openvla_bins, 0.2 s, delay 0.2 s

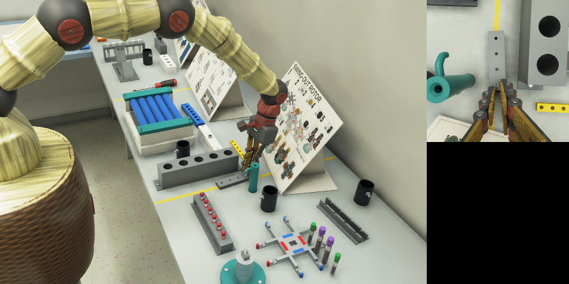R 120 87 1331, -21 84 49, -46 -53 71, 8. Base. Camera 886, 3 -81 -59

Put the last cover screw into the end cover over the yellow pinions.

130 116 121 128 128 128 10 128 128 128
